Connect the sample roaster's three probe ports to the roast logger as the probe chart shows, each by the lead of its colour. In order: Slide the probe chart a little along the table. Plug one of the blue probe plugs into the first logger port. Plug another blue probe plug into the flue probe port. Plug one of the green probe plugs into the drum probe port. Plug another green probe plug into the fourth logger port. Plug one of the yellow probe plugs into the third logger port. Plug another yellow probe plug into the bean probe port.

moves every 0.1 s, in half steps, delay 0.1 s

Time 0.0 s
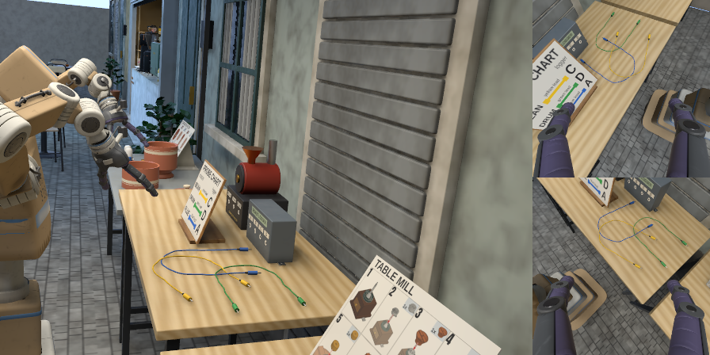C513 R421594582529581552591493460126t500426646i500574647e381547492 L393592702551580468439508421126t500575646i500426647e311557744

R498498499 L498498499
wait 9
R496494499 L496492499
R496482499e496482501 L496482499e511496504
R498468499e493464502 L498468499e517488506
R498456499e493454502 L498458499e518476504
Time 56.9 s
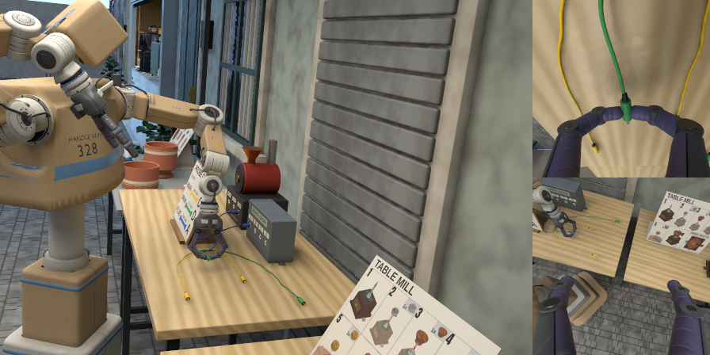C513 R425560544554581525550493414126t500426646i500574647e338511498 L470665656501597475597505525006t500519630i500495630e455564718

L539472603498494513500t500489494i500516488
L532476605498492513500t500493497i500512493
L528476607499490512500
L520476609502488511500e478476534
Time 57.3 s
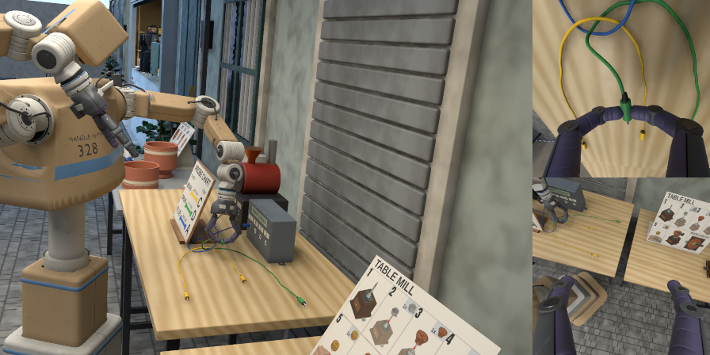C513 R426560544554581525550493414126t500426646i500574647e338511498 L478660678493596473594515529006t500518630i500495630e449559729

L513476611500488510500i500512492
L504478610500486510500
L495478608499484509500
L487480607500484507500
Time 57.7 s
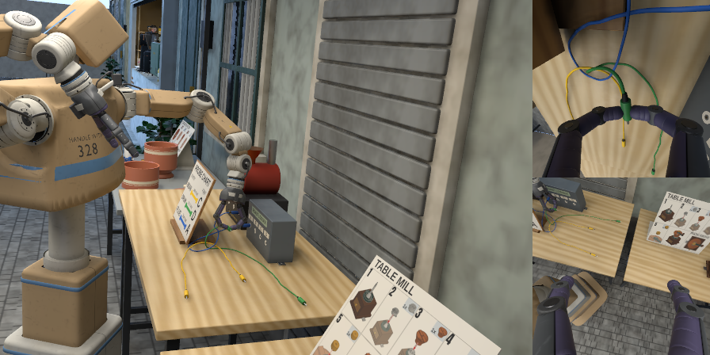C513 R426560544554581525550493414126t500426646i500574647e338511498 L480655701489595472590522539006t500519630i500495630e443556737

L481482605501484506500
L474482607501480506500e463504537
L471484605500480507500t500492496i500513491e464510533
Re502498501 L466488604500478507500t500490495i500515489e468508526
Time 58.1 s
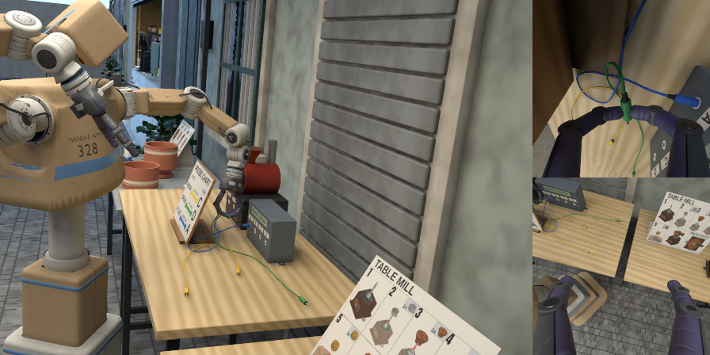C513 R426560544554581525550493414126t500426646i500574647e338511498 L476652724489595469583526550006t500519630i500495630e435556746

L465490603501476506500t500488494i500517487
L466494604500474503500t500489494
L467502607502470504500t500492496i500513491
L474508607503462502500t500493497i500512492
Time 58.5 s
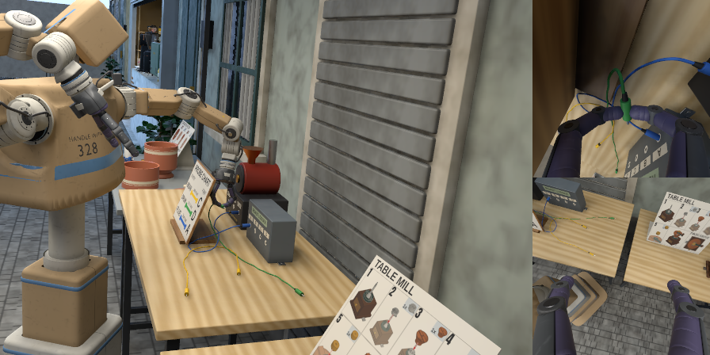C513 R426560544554581525550493414126t500426646i500574647e338511498 L469651746492594467571529564006t500518630i500495630e430558749

L483514604504456501500t500492496i500513491
L494520597507450498500t500490495i500515489
L503524581511446495500t500492496i500513491
L508526563515440493500t500490495i500515489
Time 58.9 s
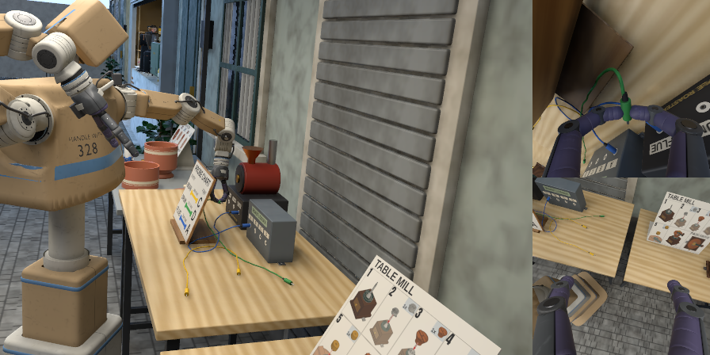C513 R426560544554581525550493414126t500426646i500574647e338511498 L467655767502595468546527585006t500518630i500495630e430565749

L512526548516436492500t500489494i500518487
L515522533520436490500t500487492i500520484
L518516523523438489500t500485491i500522482
L521508513523444489500t500484490i500523480
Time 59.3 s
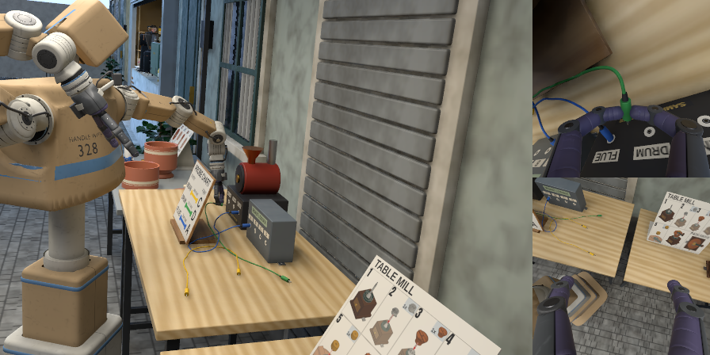C513 R425560544554581525550493414126t500426646i500574647e338511498 L469661777518597485505515599006t500518630i500495630e418564756

L519506504519452491500
L514504501514464495500t500486491i500522482
L508504499510476497500t500487493i500520485
L504502498507486498500t500491495i500515489
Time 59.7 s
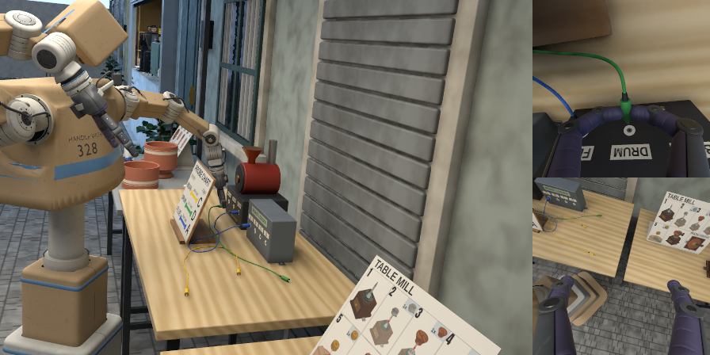C513 R426560544554581525550493414126t500426646i500574647e338510498 L473663780524597503474503597005t500518629i500495630e415563757

L501500498506492499500t500494497i500512492
L498496499503496500500
hold
hold
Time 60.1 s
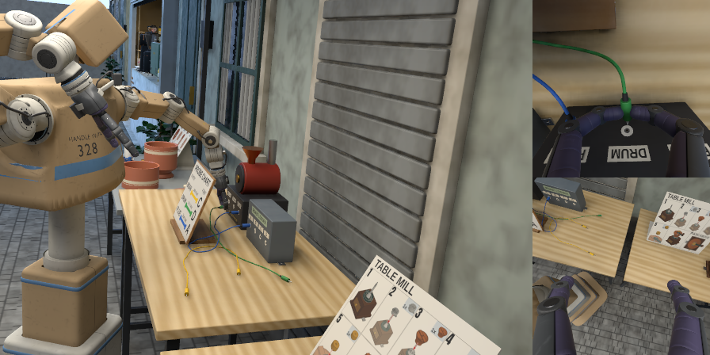C513 R426560544554581525550493414126t500426646i500574647e338511498 L474664780524597507469500595006t500519630i500496630e415563757

hold
L501496498500502503500
L503496500498508506500
L507494500497510508500
L509494501
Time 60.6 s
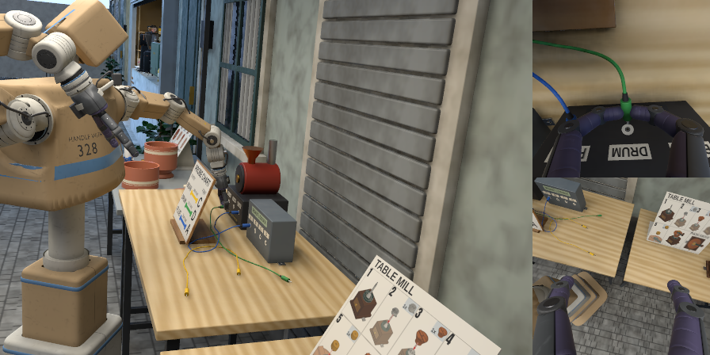C513 R426560544554581525550493414126t500426646i500574647e338510498 L474664780521598505473501596006t500519630i500496630e418565756

L510496500
L507498500
L508496503
L509496501
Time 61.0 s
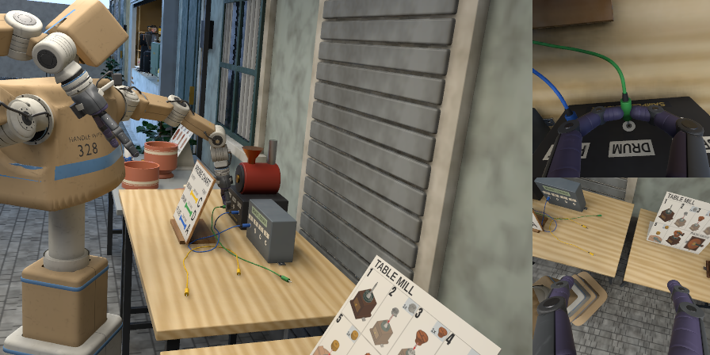C513 R426560544554581525550493414126t500426646i500574647e338511498 L477664780520598505474501597006t500519630i500496630e421566754

L510496503
L510494503t500492496i500512491
L512494501t500491495i500515489
L509494501t500489494i500517487
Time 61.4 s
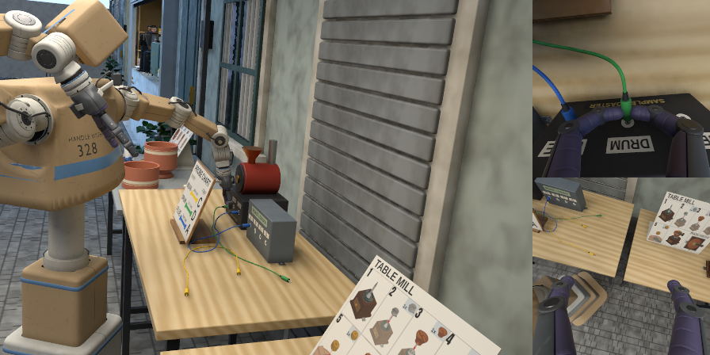C513 R425560544554581525550493414126t500426646i500574647e338510498 L479663781520598505474501596006t500519630i500496630e424567752

Lt500487493i500519485
L504496501501500498500t500486492i500521482
Lt500484491i500523480
hold
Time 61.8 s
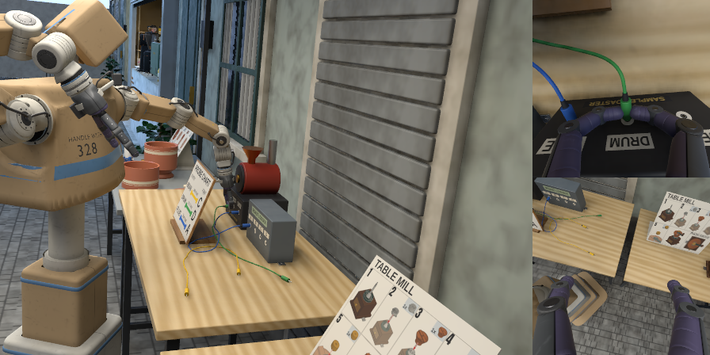C513 R425560544554581525550493414126t500426646i500574647e338510498 L479663781520598505474500596006t500518630i500495630e425567752

hold
hold
L507494500
L510494503
L513494502
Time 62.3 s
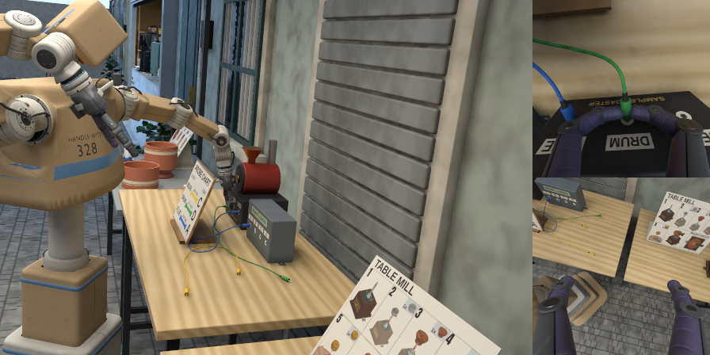C513 R425560544554581525550493414126t500426646i500574647e338510498 L479663781519598505473500596006t500518630i500495630e425568751

L515494503
L515494503
L515494503
hold
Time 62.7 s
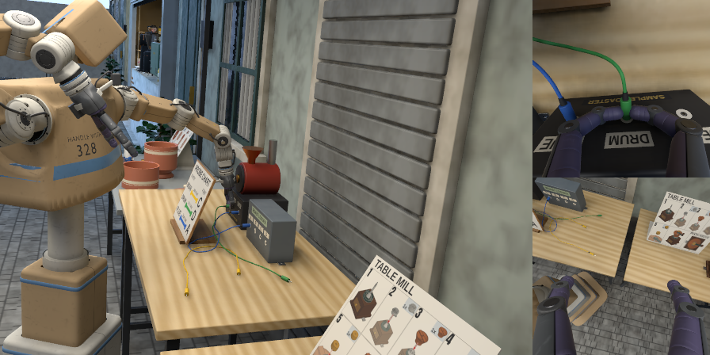C513 R425560544554581525550493414126t500426646i500574647e338510498 L480663782520598505473501596006t500518630i500495630e427569750

hold
L500496497
L494496495
hold
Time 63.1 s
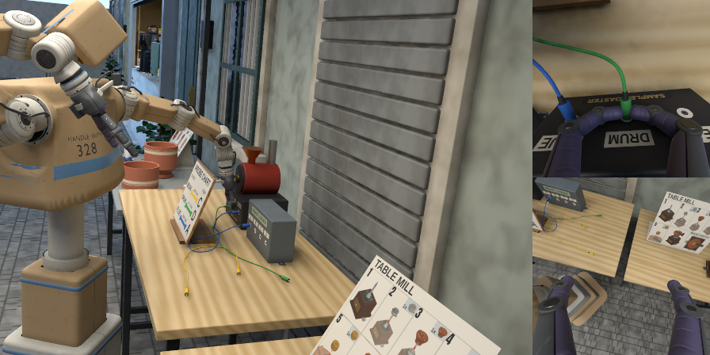C513 R425560544554581525550493414126t500426646i500574647e338510498 L480663782520598505473500596006t500518630i500495630e426568751

Lt500488493i500520484
hold
Lt500486492i500522481
L495496496t500484491i500524479
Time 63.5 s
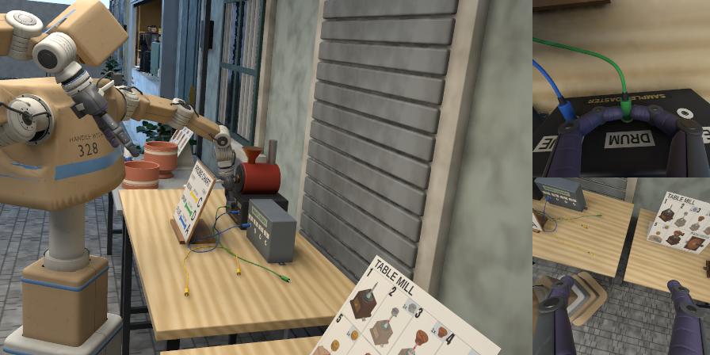C513 R426560544554581525550493414126t500426646i500574647e338511498 L480663782520598505474501596006t500518630i500495630e425568751

hold
Lt500488494i500519485
L497496498t500496498i500507496
L501498498t500501500i500499500
Lt500503500i500497500
L503498500t500505500i500495500
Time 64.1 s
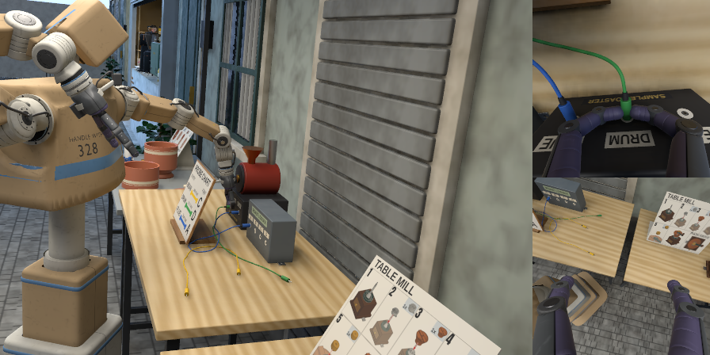C513 R425560544554581525550493414126t500426646i500574647e338511498 L480664782520598505474500596008t500519630i500495631e426568751

L500498500t500515499i500477499
L498496499t500519505i500474500
L494490498t500511503i500480500
L492484497t500503502i500491500
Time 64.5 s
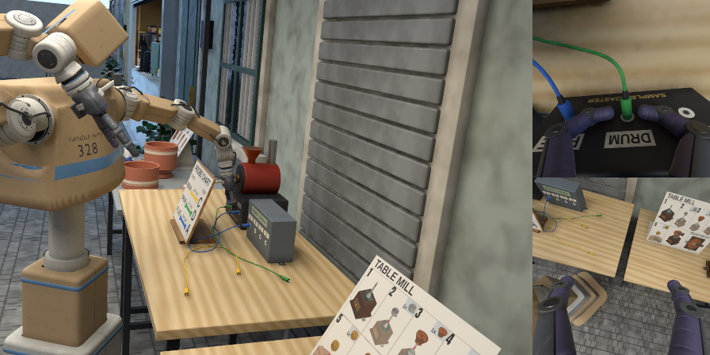C513 R426560544554581525550493414126t500426646i500574647e338511498 L481664782520598505474500596044t500535632i500474630e426568751

L490476493
L489468487500500503500t500496497
L487464471501498506500t500495497
L489464450500496510500
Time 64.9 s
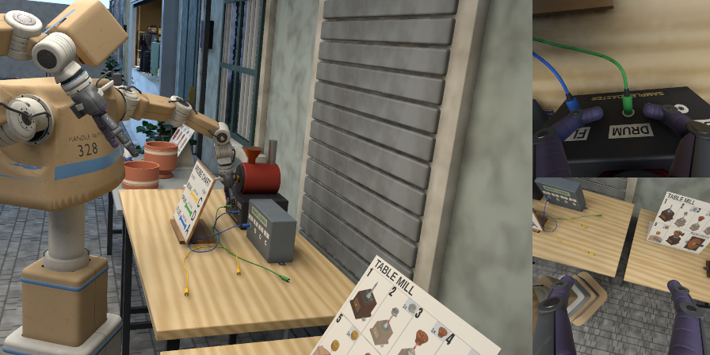C513 R425560544554581525550493414126t500426646i500574647e338511498 L479659780519598505473500596047t500534632i500470630e422564754

L496472430499494514500
L503482418499494519500
L509490405497496520500
L515494402499496522500
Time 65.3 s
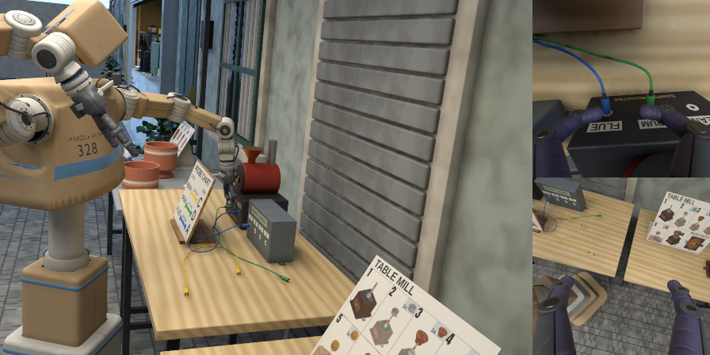C513 R426560544554581525550493414126t500426646i500574647e338510498 L479654765509599506470497595044t500531630i500470630e427563751

L518496404500496520500
L523494400499498519500
L523494400497500518500e573496430
L527492396498502516500e573486420
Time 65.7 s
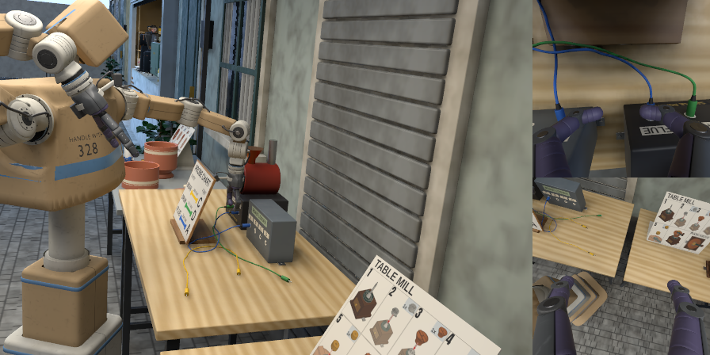C513 R426560544554581525550493414126t500426646i500574647e338511498 L484654745495600505469494595044t500531630i500470630e440564740

L525490397501506513500e566482419
L524492396501508508500e557484422
L522494395502510507500e548484417
L520496398502512504500e542488419
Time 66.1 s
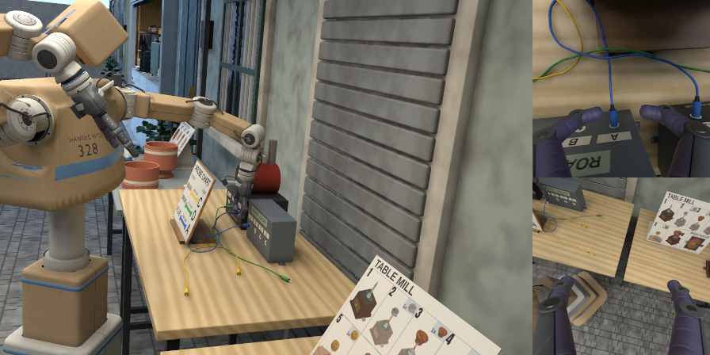C513 R426560544554581525550493414126t500426646i500574647e338510498 L489653724487599506473491596044t500531630i500470630e452560724

L518498397502514501500e534496423
L518500394502518497500e529496427
L516500390504522495500e521496424
L515500392503526492500
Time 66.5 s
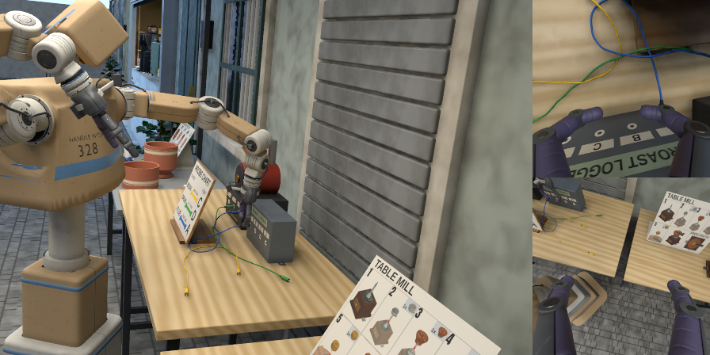C513 R426560544554581525550493414126t500426646i500574647e337511498 L494653702488599510485488598044t500531630i500470630e458559708

L517500389502530487500
L516500390500534483500
L517502389497540480500
L517502391495546476500
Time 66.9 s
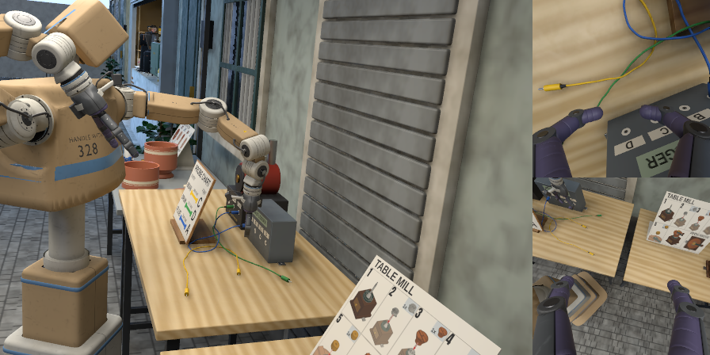C513 R426560544554581525550493414126t500426646i500574647e337511498 L499654678500599513506487599044t500531630i500470630e460559696

L521504397490552473500
L526504407485558469500
L531508434480558470500
L535510459474556471500
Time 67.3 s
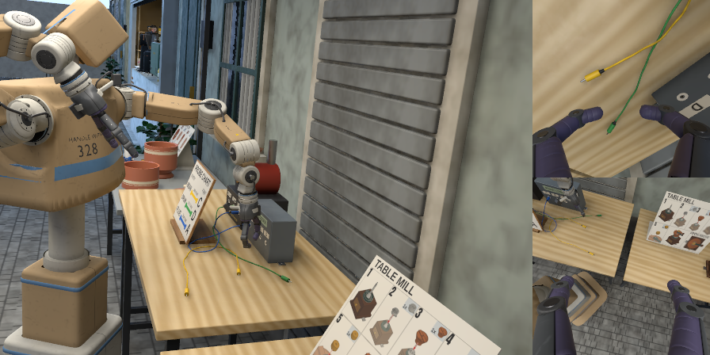C513 R425560544554581525550493414126t500426646i500574647e337511498 L504655657522598501541490590044t500531630i500470630e460559694

L538514485469550475500
L538516503468544479500
L533522512473534486500
L528528513478526489500
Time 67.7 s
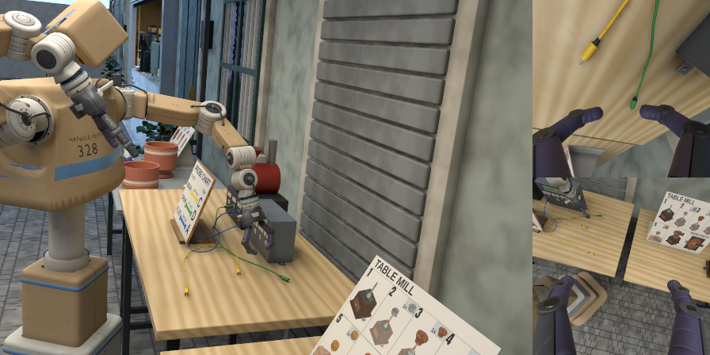C513 R425560544554581525550493414126t500426646i500574647e337511498 L513659652532591473569497573044t500531630i500470630e458565706

L519528509486516492500
L511524505492508494500
L504514505
L499504504498500499500
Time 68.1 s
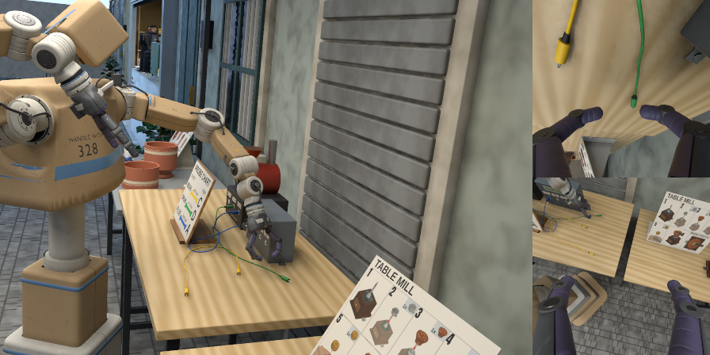C513 R426560544554581525550493414126t500426646i500574647e337511498 L517664653533587462576500565044t500531630i500470630e457570707

L498498503
hold
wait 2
L498498503
hold
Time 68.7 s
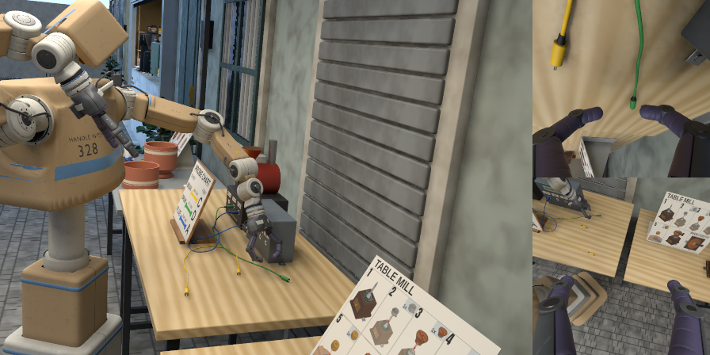C513 R426560544554581525550493414126t500426646i500574647e337511498 L517665653533586462576500565044t500531630i500470630e457570707

L498498503
L498498503
hold
hold
B503500500
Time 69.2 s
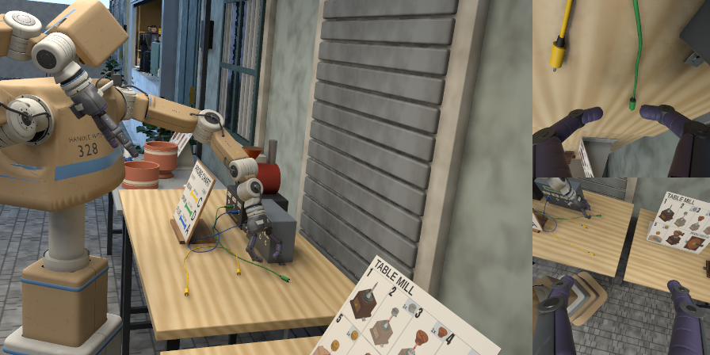C513 R426560544554581525550493414126t500426646i500574647e337511498 L517665654533586462576500565044t500531630i500470630e457570707

B511499500
B521497500
B526496500
B526497499
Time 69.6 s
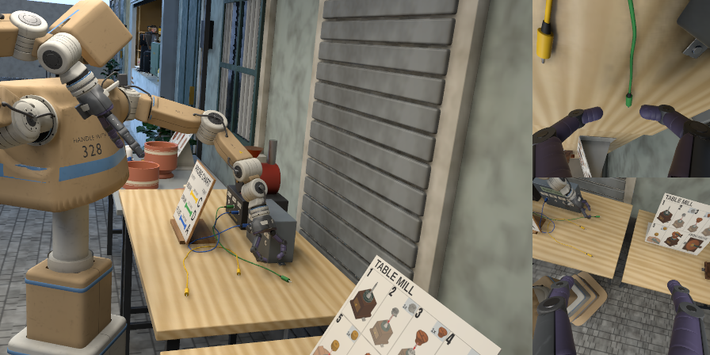C513 R432560542554581525550493414126t500426646i500574647e345510496 L524665651533586462576500565044t500531630i500470630e464571705

B518498499
hold
hold
hold
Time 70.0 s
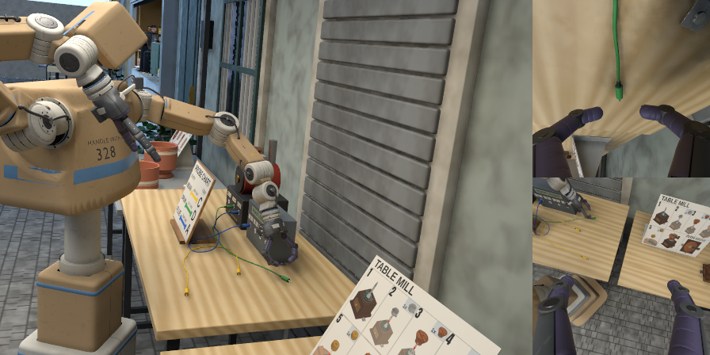C513 R436560540554581525550493414126t500426646i500574647e348511494 L528665649533586462576500565044t500531630i500470630e468570704

hold
hold
hold
hold
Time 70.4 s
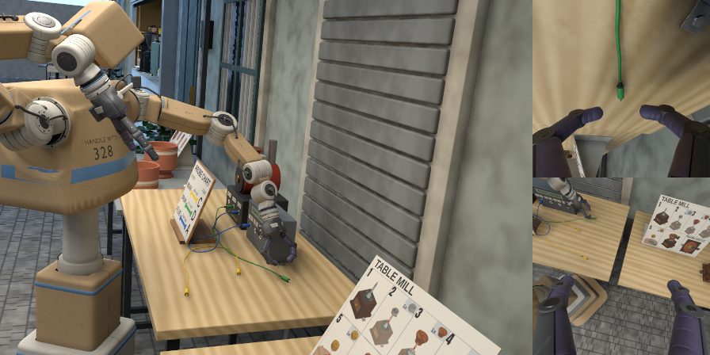C513 R437560540554581525550493414126t500426646i500574647e349511495 L528665649533587462576500565044t500531630i500470630e468570703

hold
hold
hold
L504512495500502500500t500499500i500503500
